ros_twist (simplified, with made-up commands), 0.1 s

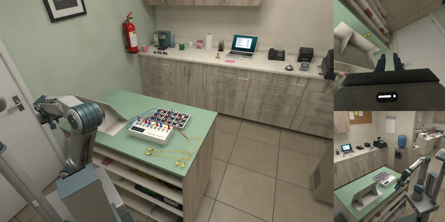R 392 1 339, 57 0 -82, 0 100 0, 22. Base. Camera -702 -38 996, 68 -45 -58, -59 -81 -6

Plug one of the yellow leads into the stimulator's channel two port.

twist: {linear: {x: 0.000, y: 0.000, z: 0.000}, angular: {x: 0.00, y: 0.00, z: 0.00}}
gripper: {position: 0.022}
cmd_vel: {linear: {x: -0.001, y: 0.000}, angular: {z: -0.60}}
